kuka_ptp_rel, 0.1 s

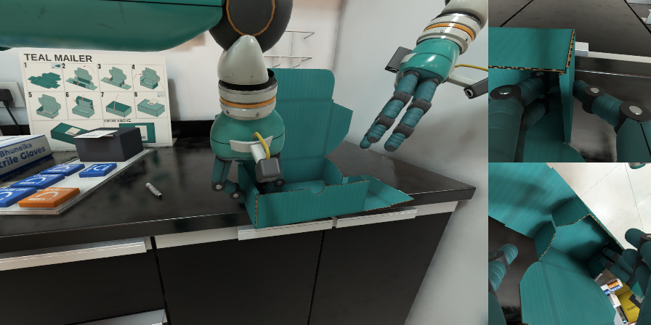R joints 71 69 -47 90 110 -85 -115, 497 -234 109, -4 46 -89, -86 44 27, 111, tips 0 -64 146, 12 64 147, -12 64 147. L joints 90 30 -74 101 62 -86 7, 473 -28 28, 35 -4 -94, -12 99 -8, 0, tips 0 9 143, 12 -8 144, -12 -7 143. Torso joints 471. Base. Head -3 20. Camera 200 -5 182, 94 -5 -34, -6 -100 0

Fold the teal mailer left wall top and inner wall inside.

R: PTP_REL {A1 0.08, A2 0.59, A3 0.04, A4 1.95, A5 -0.46, A6 1.22, A7 5.23}
R: GRIP(104.4)
R: SET_middle({middle_x 0.0, middle_y -1.2, middle_z 0.0})
